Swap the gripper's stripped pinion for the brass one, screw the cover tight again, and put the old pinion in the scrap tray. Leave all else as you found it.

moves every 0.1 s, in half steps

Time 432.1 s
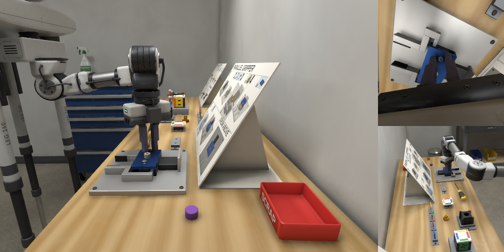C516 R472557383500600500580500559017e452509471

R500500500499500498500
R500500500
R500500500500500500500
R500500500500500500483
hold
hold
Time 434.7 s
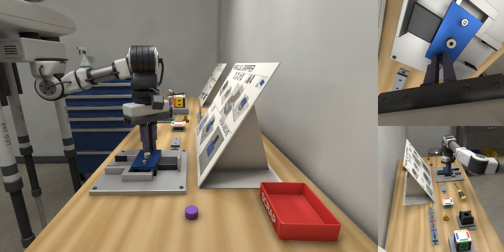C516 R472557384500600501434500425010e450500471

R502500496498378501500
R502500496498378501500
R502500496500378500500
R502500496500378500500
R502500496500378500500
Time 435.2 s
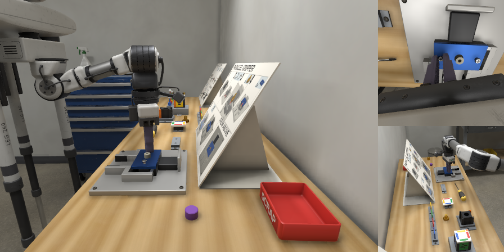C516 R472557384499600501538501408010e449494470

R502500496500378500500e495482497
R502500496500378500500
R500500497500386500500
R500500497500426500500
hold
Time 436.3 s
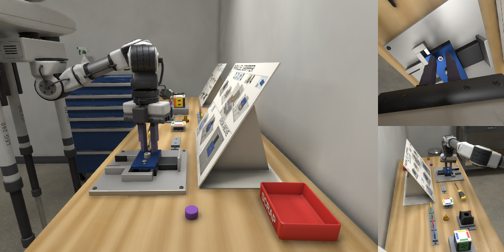C516 R472557383500600500596500472020e447489470

R500500500500528500500
R501498502499574498500
R501500502499608498500
R500500500502620499500
R500500500502622499500
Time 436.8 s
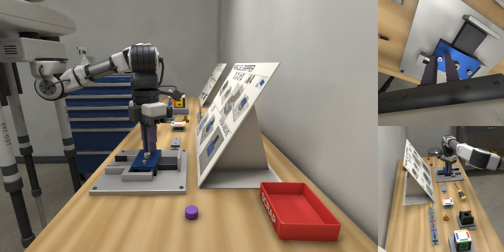C516 R472556383500600500557500418017e448493470

R500500500499622498500
R500500503500622500500
R500500500502622499500
R500500500500622497500
R500500500499622498500
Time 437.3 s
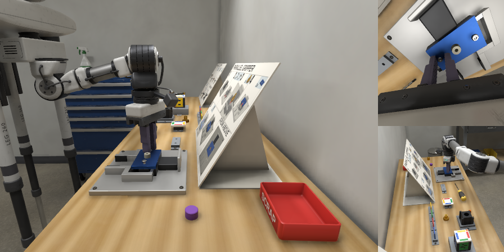C516 R472556383500600500451500413017e450498471

R500500500500622500500
R500502500500622500500
R500502500499624498500
R501500502500624497500
R500498500502622499500
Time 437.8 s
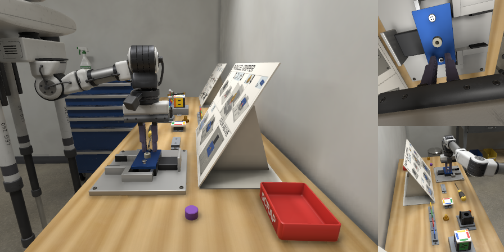C516 R472556383500600500400500507017e451503471

R500500500502622499500
R500502500500622500500
R500500500500622500500
R500500500499622498500
R500500500500622497500
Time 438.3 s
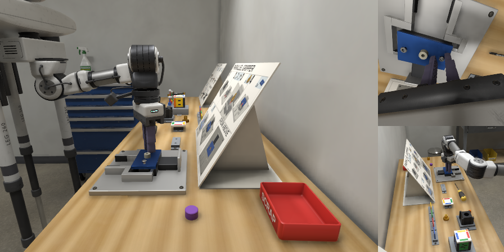C516 R472556383500600500462500592017e451506471

R500500500502622499500
R500500500502622499500
R500500500500622500500
R500500500499622498500
R500500500499596498500
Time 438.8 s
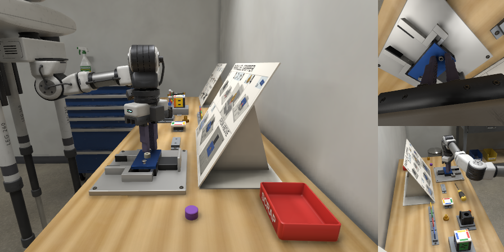C516 R472556383500600500566500575017e451508471

R500500500502548499500
hold
hold
R500500500500500500500
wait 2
R500500500500500500483
hold
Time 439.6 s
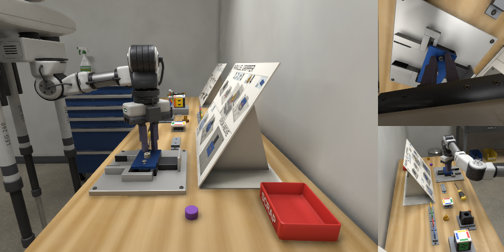C516 R472556383500600500581500559017e452509471

hold
hold
hold
hold
R500500500498472501500e502508499
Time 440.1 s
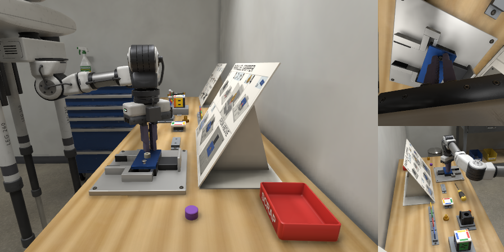C516 R472556383500600500581500559009e452509471

R500500500498426501500
R500500500498392501500
R499500498501380502500
R499500498500378503500
R499500498498378501500
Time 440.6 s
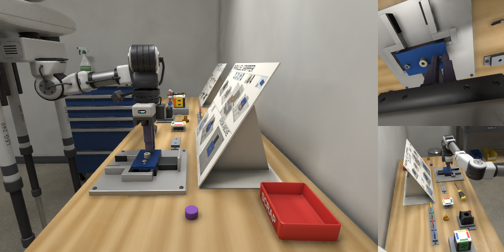C516 R473556384500600500492500600009e451507471

R499500498498378501500
R497500497498378501500
R499500496498378501500
R499500496498378501500
R499500496498378501500
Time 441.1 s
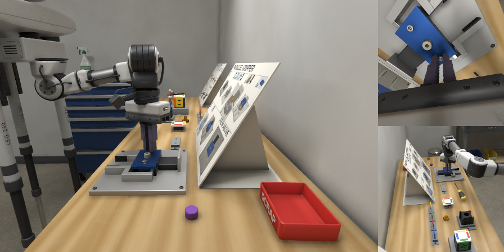C516 R472556384500600501407500537009e451504471

R499500496498378501500
R500500494498378501500e499492498
R500500494497378500500
R500500494497378500500
R500500494497378500500
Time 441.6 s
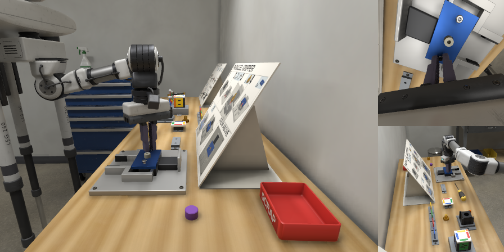C516 R472556384500600501426500433009e450500471

R502500493498378501500
R503500495498378501500
R503500495499376498500
R502500496499376498500
R502500496499378498500
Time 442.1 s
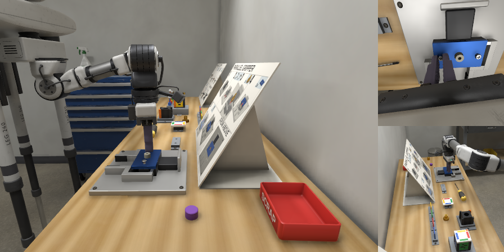C516 R472556384500600500528501404009e449495471

R502500496500378500500
R502500496498378501500e495484497
R502500496498378501500
R502500499500404500500
R502500499500452500500
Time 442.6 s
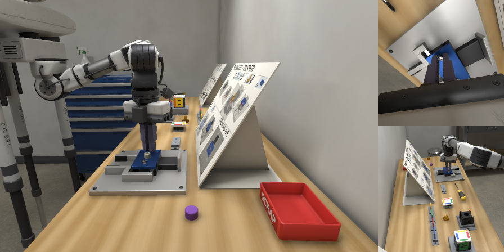C516 R472556384500600500595500470009e447490470

hold
hold
R500500497500500500510
R500500497500500500508
hold
hold
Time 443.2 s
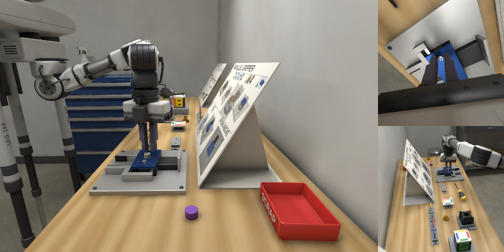C516 R472556383500600500596500472017e447489469

R500502500499508498500
R501502502499550498500
R501500502500596500500
R500500500500618500500
R500500500502622499500
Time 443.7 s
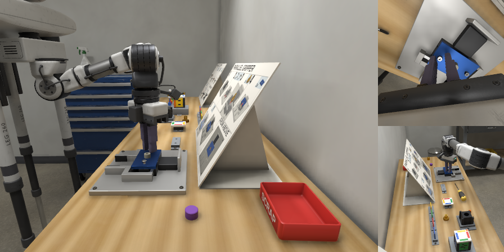C516 R472556383500600500565500424017e448493470

R500500500500622497500
R500500500499622498500
R500500500500622500500
R501502502502622499500
R500502500500622497500
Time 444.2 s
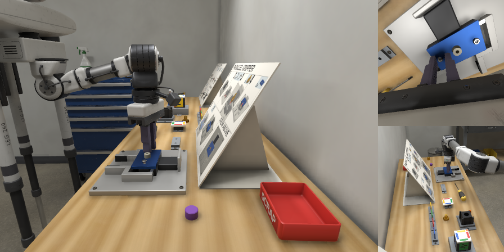C516 R472556383500600500461500408017e450498471

R500500500499622498500
R500500500500622500500
R501500502500622500500
R500502500502622499500
R500500500500622497500
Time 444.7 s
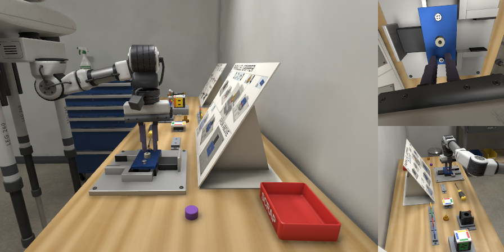C516 R473556383500600500400500495017e451502471

R500500500499622498500
R500500500500622500500
R500500500502622499500
R500500500502622499500
R500500500500622500500
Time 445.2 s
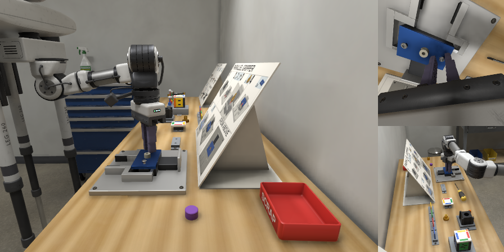C516 R472556383500600500451500587017e451506471

R500502500500622500500
R500500500499622498500
R500500500500622497500
R500500500500622497500
R500502500502616499500
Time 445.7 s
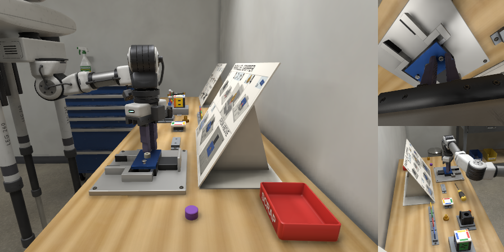C516 R472556383500600500557500582017e451508471

R500500500500574500500
R500500500500528500500
hold
hold
R500500500500498500483
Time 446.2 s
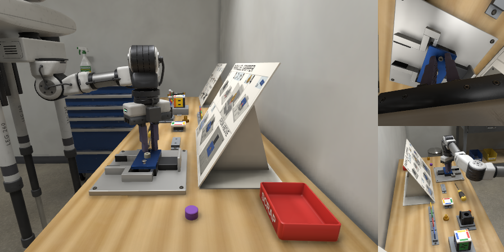C516 R472557383500600500581500559017e452509471

hold
R500500500500500500500
hold
R500500500500492500500
R500500500500450500500e500504503
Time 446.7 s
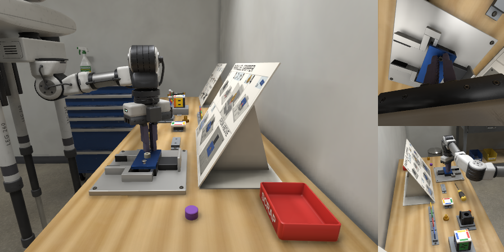C516 R472557383500600500577500564009e452509471

R500500500500406500500
R499498498500384503500
R499498498500378503500
R499498498498378501500
R499498498498378501500
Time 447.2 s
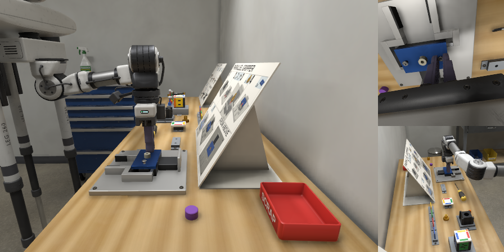C516 R473556384500600500481500598009e451507471

R497498497498378501500
R497498497498378501500
R499498496498378501500
R499498496498378501500e498494501
R499498496498378501500
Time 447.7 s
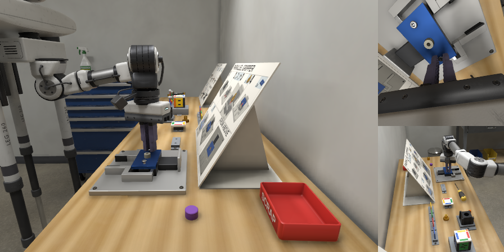C516 R472556384500600501403500526009e451504471

R500498494498378501500
R500498494498378501500
R500498494497378500500
R500498494497378500500
R502498493497378500500
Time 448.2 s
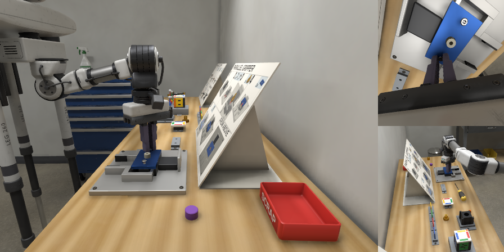C516 R472556384500600501434500425009e450500471

R503498495497378500500
R503498495497376500500
R503496495499376498500
R502498496500378500500
R502498496498378501500
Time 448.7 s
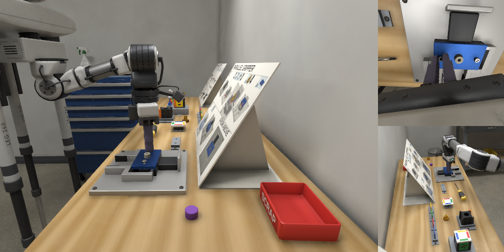C516 R472556384500600501528501404009e449495470

R503498497498378501500e496484498
R502498499500378500500
R502500499500386500500
R499500498500428500500
R502500499500472500500
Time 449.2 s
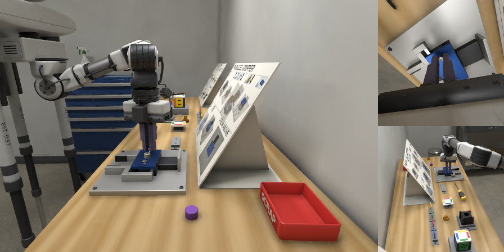C516 R472556383500600500595500469009e447490470

hold
R500500500
R500500500500500500511
hold
hold
hold
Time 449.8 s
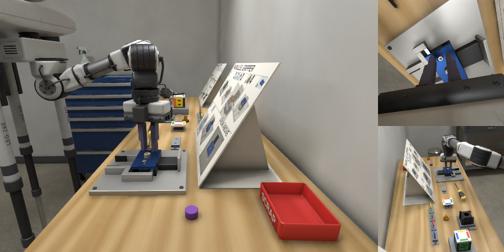C516 R472556383500600500596500472020e447489470

R500496497500506500500
R501476492500528500500
R500456482499552498500
R498458464499566498500
R500474450500568500500
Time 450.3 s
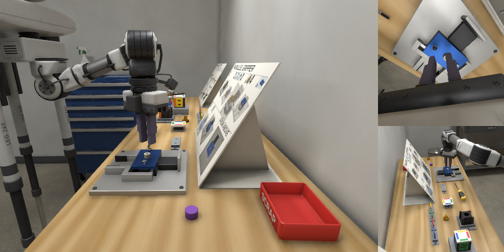C516 R472549379500600500582500443020e447489466

R500490463500544500500
hold
R500500500
R500500500500500500500
hold
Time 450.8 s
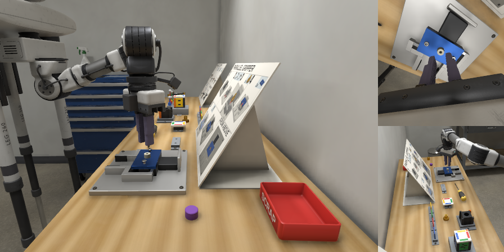C516 R472548375500600500569500428020e447490462

hold
R497502500516518481540
R497502500528538462540e490482464
R493498498533546453540e490484467
R496498501529546448540e493492477
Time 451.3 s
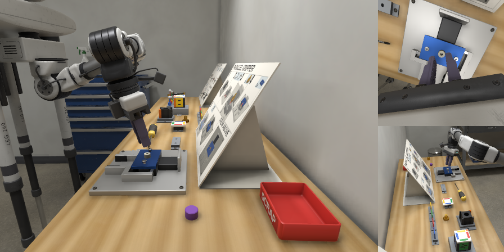C516 R472548375527595515548500412026e445487456

R497498500526546444540e494490487
R497500500521546445540e499498498
R497500500516544444540e501498507
R496500501511542448540e505506515
R496498501506536455540e507514518
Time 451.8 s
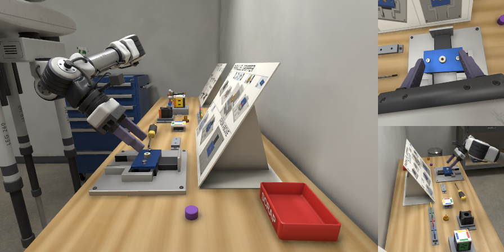C516 R471548375570570509512500401069e445487456

R497500500503528466540
R500500500500514482527
hold
R500500500500500500500
hold
R503504500
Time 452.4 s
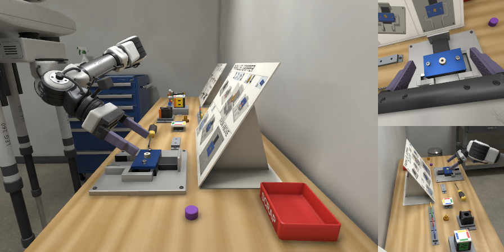C516 R470548375581558500499500400110e446487459

R514522501
R523540502
R518544500
R508536501
R502520499
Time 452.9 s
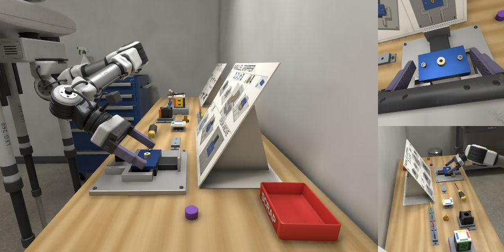C516 R474556375581559500500500400110e447492458

hold
R500500500
hold
R500500500500498500460
R500500500500498500460
R500500500500500500460
